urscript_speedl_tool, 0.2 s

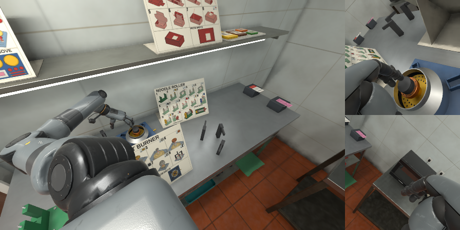R 566 182 -84, 0 100 0, 81 0 58, 96, tips 17 -13 122, 29 106 123, 6 107 125, -18 107 121. L -310 608 552, -2 100 8, -98 -1 -19, 96, tips 17 13 122, 29 -106 123, 6 -107 124, -13 -41 67. Base. Head 54 43. Camera 768, 0 68 73, 100 0 0

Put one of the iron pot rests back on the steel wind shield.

speedl(in_tool([0.000, 0.000, 0.000, 0.00, 0.00, 0.00]), a=5) # right
rq_move(0) # right
set_thumb([0.000, 0.000, 0.000]) # right
set_index([0.000, 0.000, 0.000]) # right
set_middle([0.000, 0.000, 0.000]) # right
set_ring([0.000, 0.000, 0.000]) # right
speedl(in_tool([-0.009, 0.154, 0.000, -0.07, -0.08, -0.66]), a=5) # left
rq_move(0) # left
set_thumb([0.000, 0.000, 0.000]) # left
set_index([0.000, 0.000, 0.000]) # left
set_middle([0.000, 0.000, 0.000]) # left
set_ring([0.000, 0.000, 0.000]) # left
set_base([0.000, 0.000, 0.00])
set_head([0.00, 0.00])
